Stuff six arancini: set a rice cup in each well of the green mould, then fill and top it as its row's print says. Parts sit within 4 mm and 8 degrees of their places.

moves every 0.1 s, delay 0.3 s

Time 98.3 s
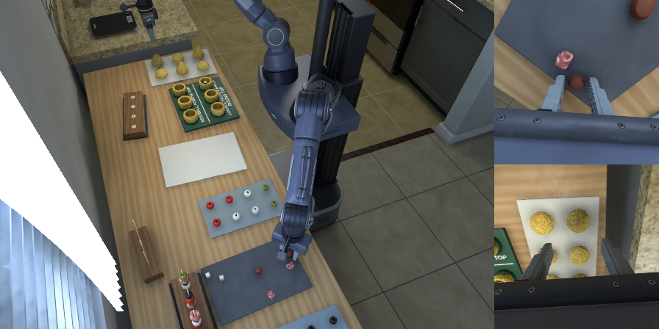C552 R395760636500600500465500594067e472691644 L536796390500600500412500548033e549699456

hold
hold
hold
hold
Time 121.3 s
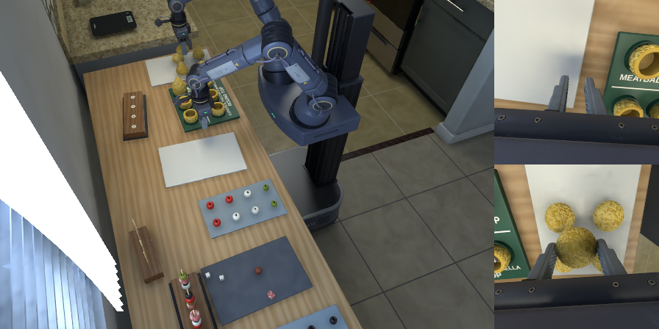C552 R432775634499600500464500593055e497674648 L460778510500600500463500593021e525676501

R509504505 L499501447499499500500
R504503502 L498502446499498500500
L498502447
L498502446500498501500
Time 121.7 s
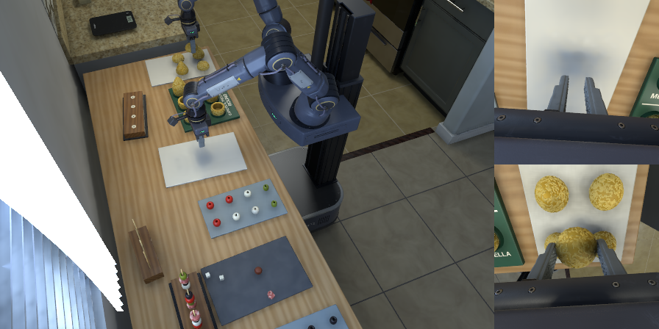C552 R438777638500600500464500593055e501672649 L459778487500600500462500593021e526680492

L499502447
L499503446500499500500
L498504445500499500500
R501499500 L498504446
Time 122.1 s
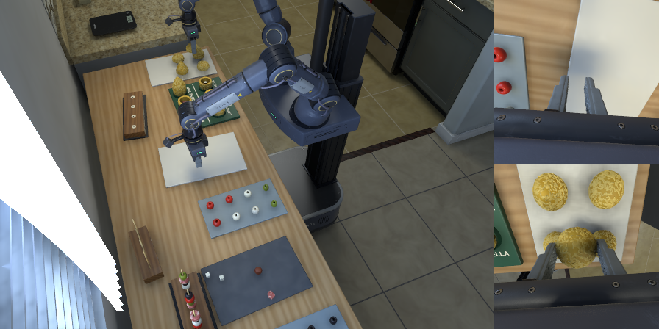C552 R439777638500600500464500593055e501672649 L457779464500600500460500592021e525685484

L498505446499498500500
L498506446
L498508448
L498509453500499501500
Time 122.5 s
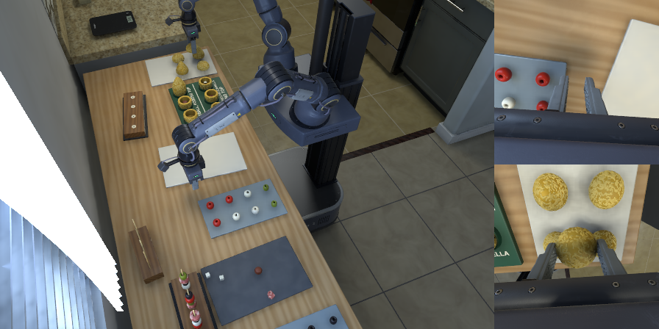C552 R439777638500600500464500593055e501672649 L456781441500600500458500591021e521696475

L498510458500498501500
L500511471
L500509485
L500505494
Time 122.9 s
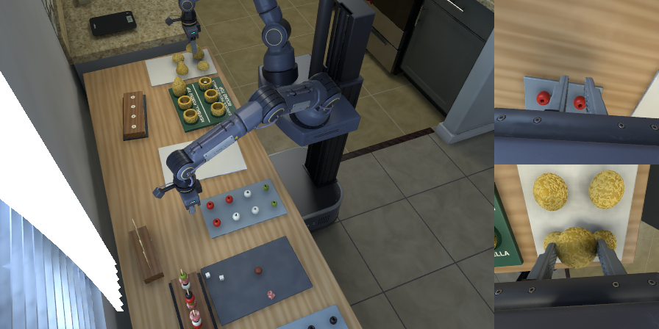C552 R439777638500600500464500593055e501672649 L455785421500600501457499590021e516713468

hold
L501499500
hold
hold
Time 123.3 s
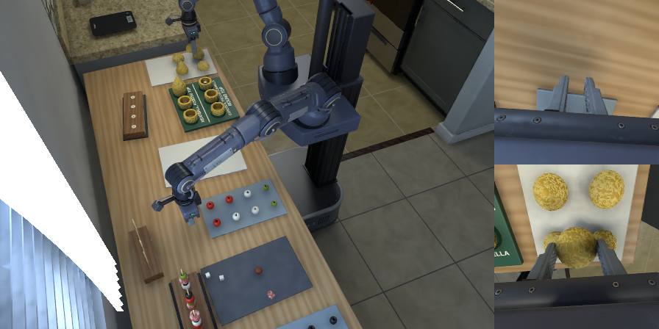C552 R439777638500600500464500593055e501672649 L455788416500600500456500590021e515719466

hold
L501499502
R501500501
hold
L501499501
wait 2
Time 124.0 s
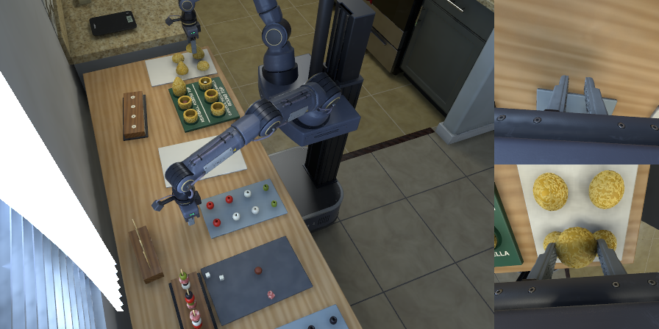C552 R439777638500600500464500593055e501672649 L455788417500600500456500590021e515718466

B500504500
B500514500
B500528500
B500542500
B500553500
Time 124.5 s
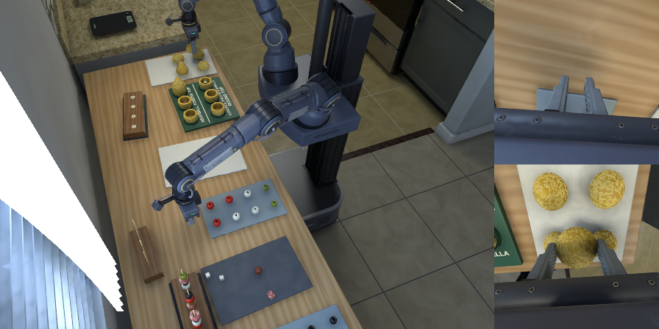C552 R439778636500600500464500593055e502672647 L455788415500600500456500590021e516718464

B499558501
B499560501
B500557500
B500549500
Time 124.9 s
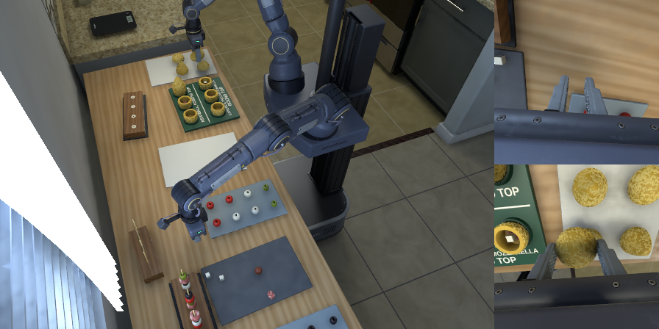C552 R447777616500600500464500593055e510672628 L463788395500600500456500590021e524718445

B500539501
B500524501
B500510500
hold
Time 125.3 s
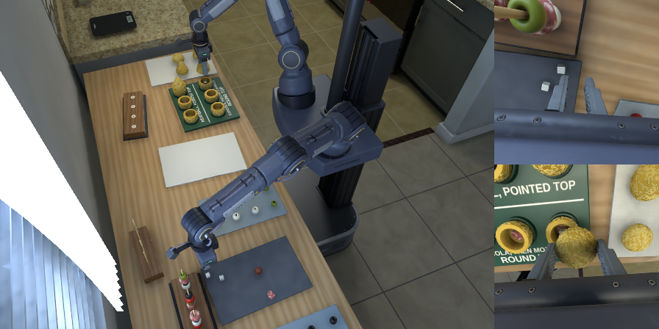C552 R455777596500600500464500593055e517672608 L472788375500600501456499590021e532718425

hold
hold
R501498499
hold
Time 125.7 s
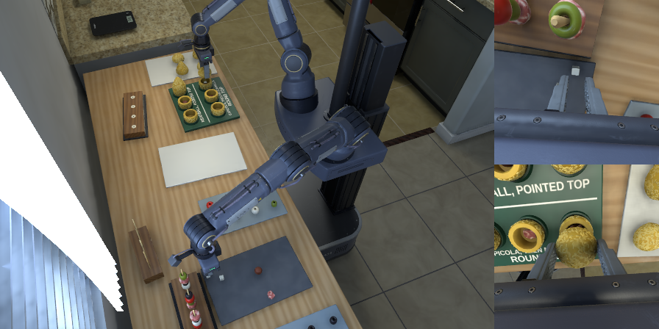C552 R456777595500600500464500593055e518672606 L472788374500600500456500590021e532718423

hold
R501500500 L501500501
R500505500 L500503500500501500500
R499512499 L499508499500502500500
R500518500 L499514499
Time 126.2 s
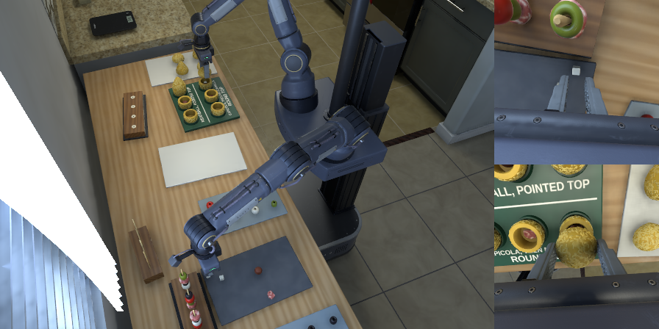C552 R456777594500600500464500593055e518672605 L473788373500600500456500590021e533718423

R501520500 L500518499
R501516500 L501515500
R501510500 L501510501
R501504501
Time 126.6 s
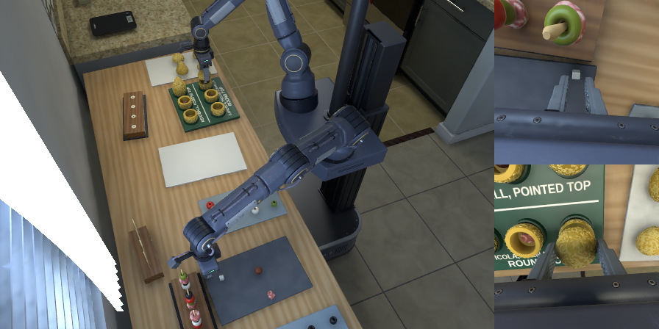C552 R455783594500600500464500593055e514674606 L472793373500600500458500591021e531723422

hold
hold
R501499500500500500511 L501499500499500500489
hold
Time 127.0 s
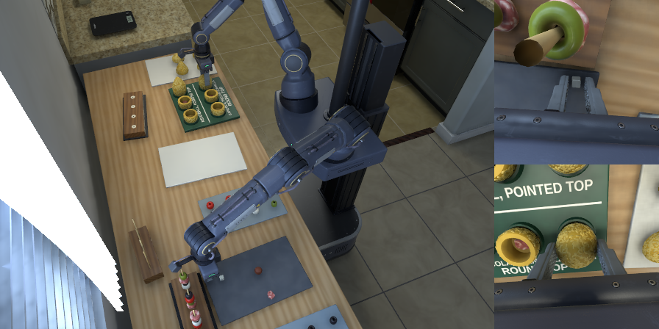C552 R455787594500600500464500593055e512675606 L472796373500600500458500591021e531724422

L501500501
hold
hold
hold
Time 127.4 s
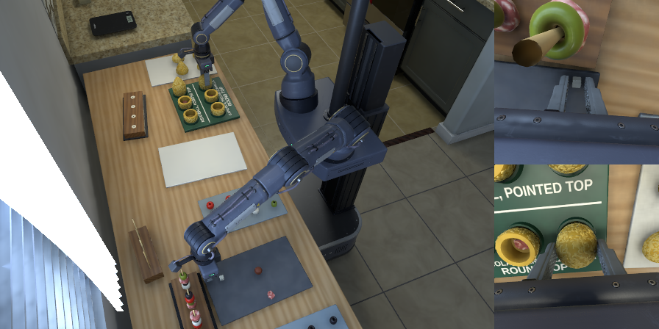C552 R455787594500600500464500593063e512675606 L472797372500600500458500591018e531723422

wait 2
R501496500 L501492501
R501491500 L501484504501501500500
R501483501 L500476515500506500500
R500477502 L500473529500510500500
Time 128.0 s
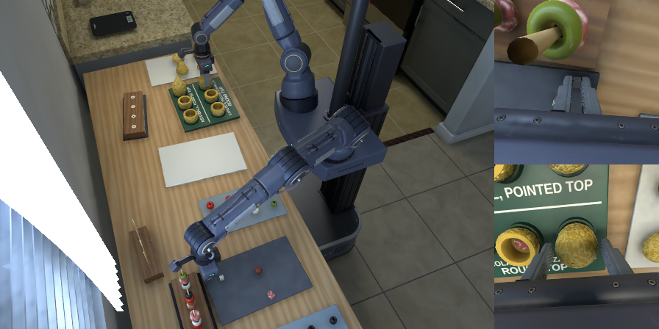C552 R455787594500600500464500593066e513675606 L472796373500600500458500591012e531723422

R499471505 L500473543500513501500
R498471511 L499479552500513500500
R496480523 L498485555500513500500
R494491534 L498488555500513500500
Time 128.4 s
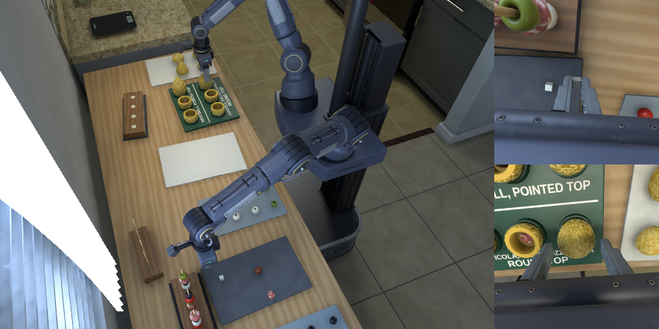C552 R455778595500600500464500593066e518672605 L471786383500600500469500595012e535708426

R492498540 L499490556501513500500
R492501541 L499491557501513500500
R492503541 L499492558500513500500
R493503540 L498493556500513500500
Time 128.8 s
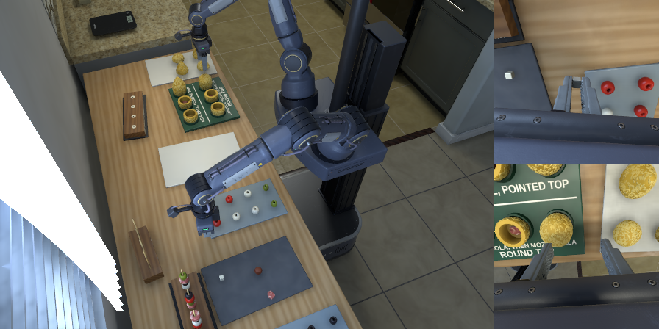C552 R452772607500600500464500593066e519672607 L470780407500600500488500599012e538693435

R493504541 L499494557500513499500
R492505539 L499495555500513499500
R492506540 L499496558501513500500
R492506540 L498496557501513500500
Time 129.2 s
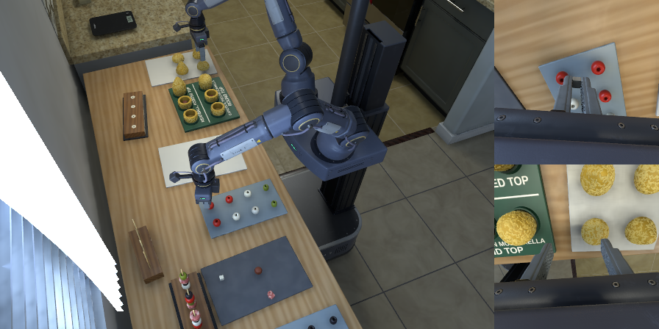C552 R449774624500600500464500593066e516676611 L469777431500600499507501600012e540686443

R493506539 L498496557501513500500
R493507536 L499497557500513500500
R494508530 L499498556500513500500
R496508524 L499498555501513500500
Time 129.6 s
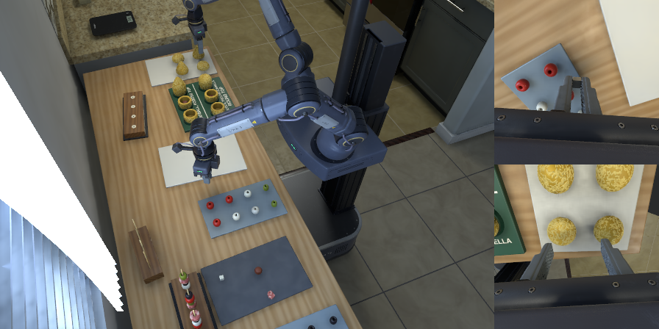C552 R445777641500600500464500593066e510682616 L468776455500600500526500596012e538682451

R498506515 L499499555501513500500
R500505508 L499499555500513500500
R500502503 L499499556500513500500
L499499556501513500500
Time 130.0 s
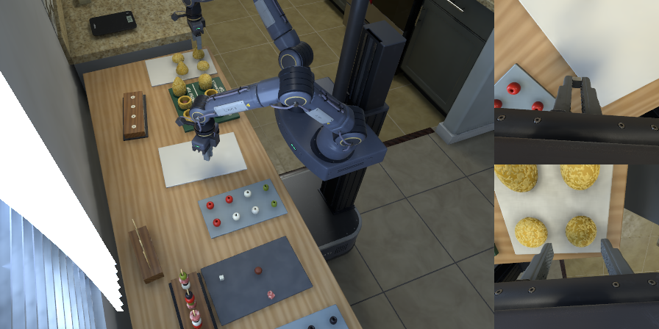C552 R443781652500600500464500593066e506688620 L467776479500600500544500590012e535681460

L499499557501513500500
L499499556500513501500
L498500556500513501500
L498500556501513500500
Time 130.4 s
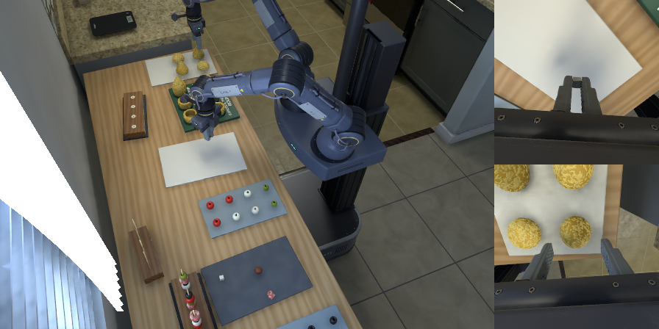C552 R442781653500600500464500593066e506689621 L466775504501600500561499579012e530683471

L499501557501513500500
L499501555500513501500
L499501556500513500500
L498501556500513500500
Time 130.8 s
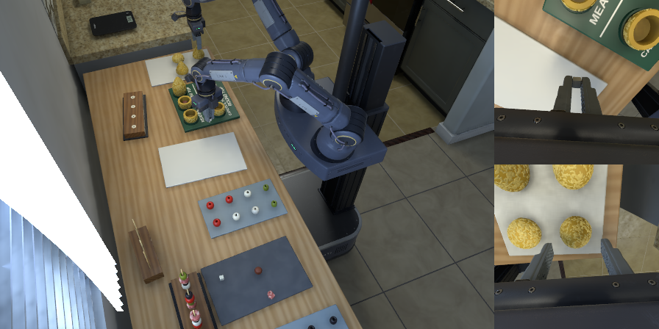C552 R442781653500600500464500593066e506689621 L465776528500600500575499566012e524688484

L499502555501513501500
L499503555501513501500
L499504551500513500500
L500505545500512500500
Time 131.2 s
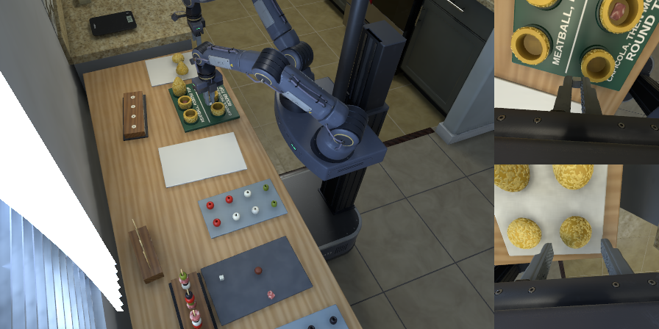C552 R442781653500600500464500593066e506689621 L464777552500600500586500550012e520697501

L500505534500508501500
L500504520
L501502509
hold
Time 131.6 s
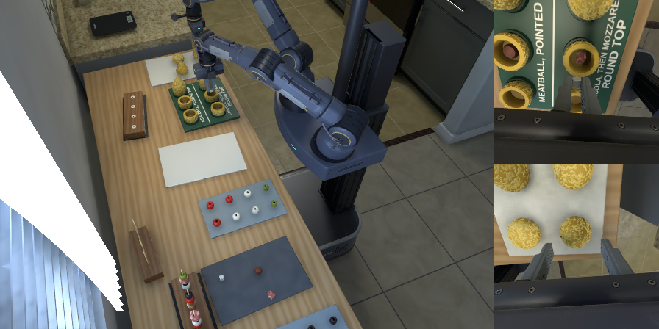C552 R442781653500600500464500593066e506688621 L463779571500600500593500536012e519709517

L501499499501500500500
L501499499
hold
hold
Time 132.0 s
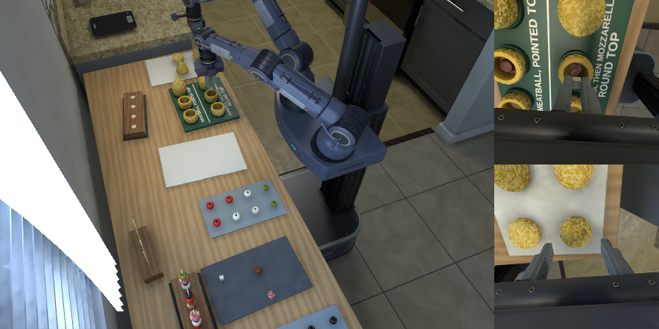C552 R442781653500600500464500593066e506688621 L463780573500600500594500535012e519711519

hold
L502499499
R502498499 L502499498
L502499498
hold
R501499499
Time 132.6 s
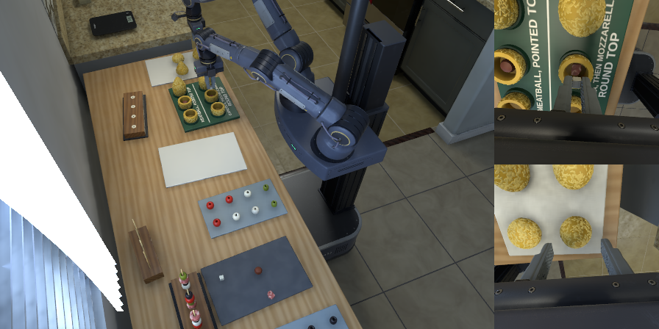C552 R442781653500600500464500593066e506688621 L463780573500600500594500535012e519711518

hold
R501502499 L502501499
R501506499 L501504499
R501513499e497508506 L501507500
R501521500 L501511500
